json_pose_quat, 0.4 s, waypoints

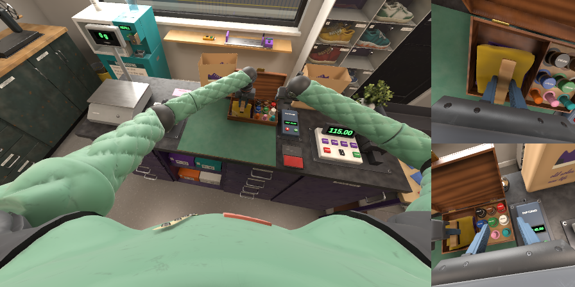R 791 -373 1075, 56 -11 -82, -20 -98 0, 59. L 857 -176 962, 0 0 -100, -19 -98 0, 25. Base. Head 0 58. Camera 135 -8 1680, 52 0 -85, 0 -100 0
{"right": {"position": [0.791, -0.373, 1.075], "rotation": [0.028, 0.949, -0.095, 0.298], "gripper": 0.059}, "left": {"position": [0.857, -0.176, 0.962], "rotation": [0.002, 0.996, -0.094, 0.001], "gripper": 0.025}, "base": [0.000, 0.000, 0.000], "head": [-0.002, 1.010]}

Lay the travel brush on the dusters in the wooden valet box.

{"right": {"position": [0.791, -0.373, 1.076]}, "left": {"position": [0.857, -0.180, 0.953], "rotation": [0.003, 0.996, -0.094, 0.002], "gripper": 0.022}}
